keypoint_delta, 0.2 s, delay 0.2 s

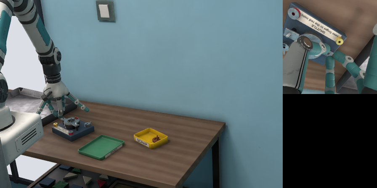R -399 770 1709, 0 100 0, -37 0 93, 14, tips 0 -13 141, 111 -36 131, 9 12 143, -9 13 143, -109 -35 133. Camera 852, -3 38 92, 100 8 0

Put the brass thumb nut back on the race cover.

R478509502519499495482499504t500491505i502499498m504505504r497504504l496499496
